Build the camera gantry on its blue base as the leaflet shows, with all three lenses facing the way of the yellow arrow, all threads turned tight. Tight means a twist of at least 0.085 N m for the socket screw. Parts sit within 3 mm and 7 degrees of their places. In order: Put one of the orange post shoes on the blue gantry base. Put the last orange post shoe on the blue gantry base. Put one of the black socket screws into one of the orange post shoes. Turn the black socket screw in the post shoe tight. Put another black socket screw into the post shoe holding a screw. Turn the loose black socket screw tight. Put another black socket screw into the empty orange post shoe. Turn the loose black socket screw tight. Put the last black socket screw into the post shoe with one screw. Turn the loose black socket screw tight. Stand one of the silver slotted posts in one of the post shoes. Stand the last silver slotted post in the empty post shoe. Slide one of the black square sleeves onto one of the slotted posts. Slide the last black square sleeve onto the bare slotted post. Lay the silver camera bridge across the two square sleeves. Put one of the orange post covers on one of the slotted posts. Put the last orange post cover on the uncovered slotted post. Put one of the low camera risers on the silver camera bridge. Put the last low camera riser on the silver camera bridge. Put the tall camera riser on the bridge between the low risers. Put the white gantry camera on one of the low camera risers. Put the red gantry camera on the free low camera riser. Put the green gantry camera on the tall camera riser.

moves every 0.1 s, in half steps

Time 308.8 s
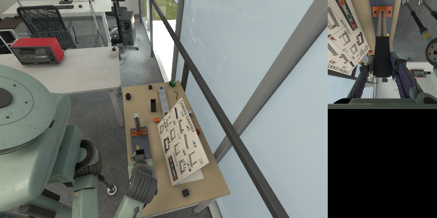C549 R481663317487577563402500480038e446678229

R500510500
R500510500
R500510500
R500508500
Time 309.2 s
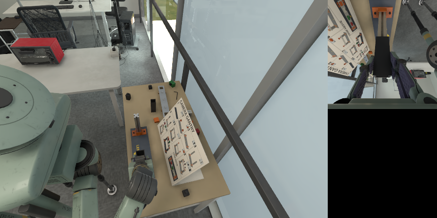C549 R481665317487577563402500480038e446680229

R500508500
hold
R500502500
hold
hold
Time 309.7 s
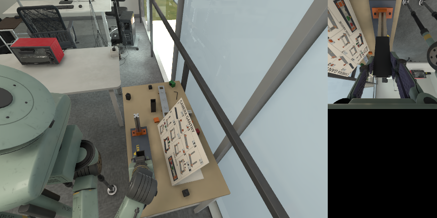C549 R481666317487577563402500480038e446681229

hold
hold
R500498500
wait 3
R500522500
